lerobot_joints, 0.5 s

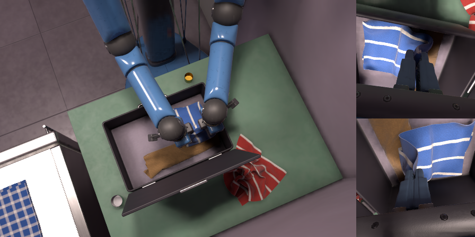R joints -8 8 85 14 -92 -82, 483 -105 138, 0 24 -97, -100 -2 0, 3. L joints -30 18 73 -1 -92 -59, 483 -6 139, -1 3 -100, 100 2 -1, 9. Torso joints 844. Base. Camera 674 -210 1339, -21 8 -97, 37 93 0
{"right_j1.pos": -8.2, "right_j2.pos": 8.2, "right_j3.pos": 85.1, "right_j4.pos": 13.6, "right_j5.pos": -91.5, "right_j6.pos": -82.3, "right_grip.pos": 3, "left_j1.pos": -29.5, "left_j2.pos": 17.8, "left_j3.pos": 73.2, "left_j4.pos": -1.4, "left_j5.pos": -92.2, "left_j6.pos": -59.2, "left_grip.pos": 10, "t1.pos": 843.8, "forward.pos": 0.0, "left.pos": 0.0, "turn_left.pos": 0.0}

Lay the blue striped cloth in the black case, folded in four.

{"right_j1.pos": -8.8, "right_j2.pos": 6.3, "right_j3.pos": 82.8, "right_j4.pos": 13.0, "right_j5.pos": -90.3, "right_j6.pos": -81.9, "right_grip.pos": 0, "left_j1.pos": -30.1, "left_j2.pos": 15.9, "left_j3.pos": 71.0, "left_j4.pos": 1.0, "left_j5.pos": -90.2, "left_j6.pos": -58.8, "left_grip.pos": 6, "t1.pos": 843.8, "forward.pos": -0.1, "left.pos": 0.0, "turn_left.pos": 0.0}
